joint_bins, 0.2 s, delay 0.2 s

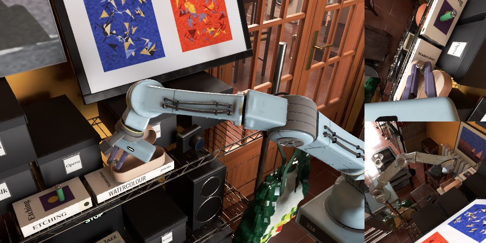R joints 9 48 -50 55 -112 -74 -73, 694 -337 121, 45 -19 -87, 57 -69 45, 12. Torso joints 582. Base. Camera 910 285 673, -47 -68 -56, -82 57 0

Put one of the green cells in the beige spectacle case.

131 133 129 114 117 103 108 0 128 128 128 128
